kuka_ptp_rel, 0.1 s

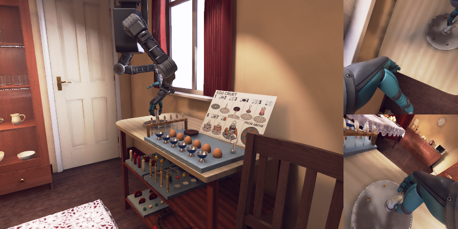R joints 39 19 -103 95 67 -93 -128, 164 -68 83, 0 1 -100, -82 -57 0, 35, tips 15 22 124, 23 71 125, 6 72 125, -10 41 66. L joints -39 19 -7 138 9 -104 12, 143 241 203, -69 11 -71, -71 5 70, 96, tips 15 12 123, 21 -106 124, 4 -106 125, -13 -107 122. Torso joints 633. Base. Camera 163 -1738 436, 7 98 -21, 100 -7 -1

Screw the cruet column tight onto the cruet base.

R: PTP_REL {A1 1.68, A2 -2.49, A3 -4.15, A4 0.58, A5 -2.90, A6 -2.06, A7 -6.07}
R: GRIP(34.8)
